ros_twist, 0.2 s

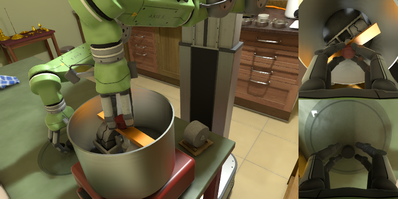R 586 -194 34, 0 0 -100, 99 -11 0, 34, tips 19 -25 146, 18 26 146, -18 25 146, -18 -25 146. L 565 93 247, 0 0 -100, -73 -69 0, 12, tips 19 14 145, 18 -15 145, -18 -14 145, -18 14 145. Base. Camera 801 393 535, -63 -56 -54, -61 78 -10

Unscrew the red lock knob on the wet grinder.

right_twist: {linear: {x: 0.001, y: -0.003, z: 0.073}, angular: {x: 0.00, y: 0.00, z: 0.00}}
right_gripper: {position: 0.039}
right_thumb: {thumb_x: -0.005, thumb_y: -0.021, thumb_z: 0.000}
right_index: {index_x: 0.000, index_y: 0.015, index_z: 0.000}
right_middle: {middle_x: 0.000, middle_y: 0.020, middle_z: 0.000}
right_ring: {ring_x: 0.000, ring_y: -0.021, ring_z: 0.000}
left_twist: {linear: {x: 0.002, y: 0.006, z: 0.000}, angular: {x: 0.00, y: 0.02, z: 1.79}}
left_gripper: {position: 0.000}
left_thumb: {thumb_x: -0.004, thumb_y: -0.006, thumb_z: 0.000}
left_index: {index_x: 0.000, index_y: 0.005, index_z: 0.000}
left_middle: {middle_x: 0.000, middle_y: 0.005, middle_z: -0.005}
left_ring: {ring_x: 0.000, ring_y: -0.001, ring_z: -0.005}
cmd_vel: {linear: {x: 0.000, y: 0.000}, angular: {z: 0.00}}
